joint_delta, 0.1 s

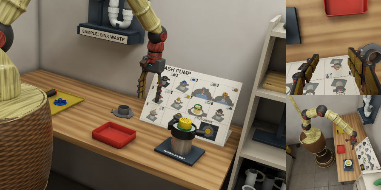R joints 29 31 32 73 1 44 -20, 602 -315 167, 0 1 -100, 18 98 1, 69. Torso joints 309. Base. Camera -635 -738 666, 88 32 -36, 38 -92 11

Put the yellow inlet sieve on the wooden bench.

R553493491498493519452500 B500500500
